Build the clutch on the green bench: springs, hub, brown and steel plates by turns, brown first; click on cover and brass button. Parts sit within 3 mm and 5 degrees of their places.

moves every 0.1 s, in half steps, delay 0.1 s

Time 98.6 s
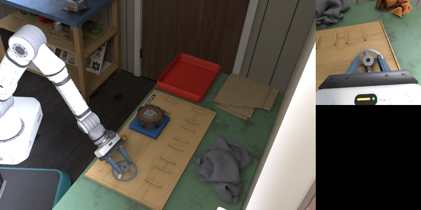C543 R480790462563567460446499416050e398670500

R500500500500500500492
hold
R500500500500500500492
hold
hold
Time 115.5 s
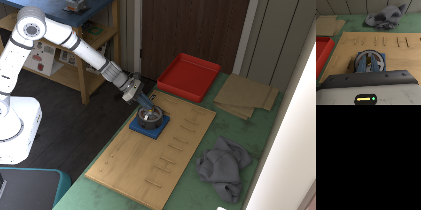C543 R504769529574564477470500405013e396668527

hold
hold
hold
R503518499
R503498499502500510519
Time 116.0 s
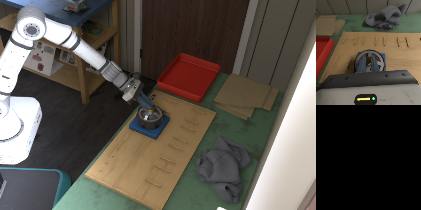C543 R504769529574564477470500405013e396668527

R505494498
hold
hold
hold
R500506500
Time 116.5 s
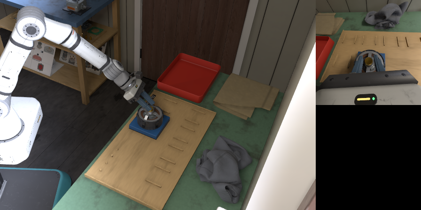C543 R505768528571567477470499405032e395668527

R500512500
R500512500
R500508500
hold
hold
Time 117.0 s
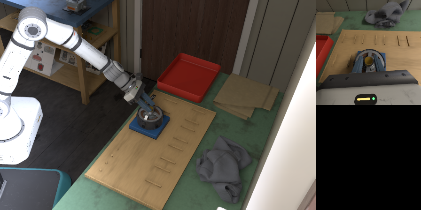C543 R505770528571567478470500405032e396668527

hold
R498500499500500500492
hold
hold
R500500500500500500492
hold
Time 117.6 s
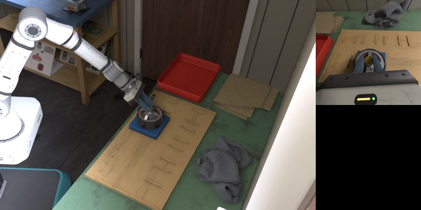C543 R505770529571567478470500405025e396668527

R500500500500500500492
R500498500
R500494500500500500492
R500492500
hold
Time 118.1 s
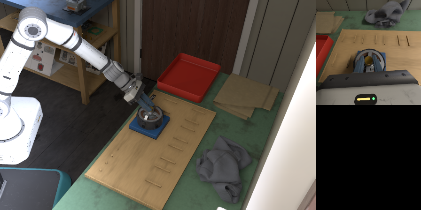C543 R505770529570567478470499405024e396668527

hold
R500492500501500498513
hold
hold
hold
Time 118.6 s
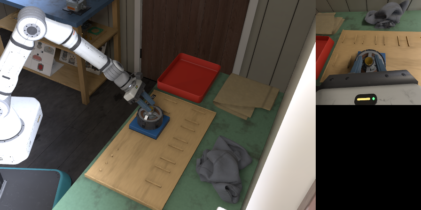C543 R505769528571567478470500405037e395668527

hold
R498500499
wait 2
R497472501500500500516
R495444502500500500528
R479426508
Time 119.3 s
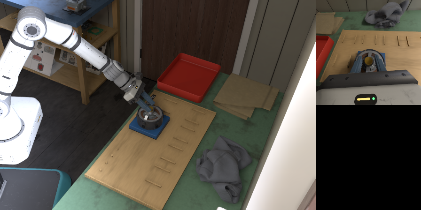C543 R505768528571567478470500405037e394667527

R461428513500500500527
R443436518
R434444518
R441458517
R456470513
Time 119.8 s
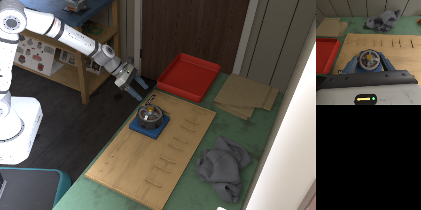C543 R494750532571567478470500405070e378660524

R475486506
hold
hold
hold
R500500500
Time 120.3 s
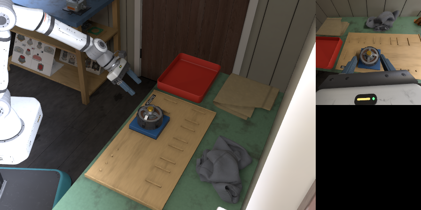C543 R488747534571567478470500405070e371657523

hold
hold
hold
hold
hold
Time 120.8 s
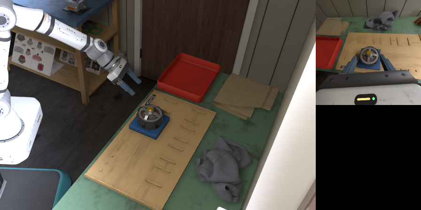C543 R488747534571567478470500405070e371657523

hold
hold
hold
hold
hold
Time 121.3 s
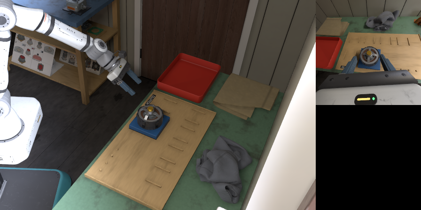C543 R488747534571567478470500405070e371657523

done
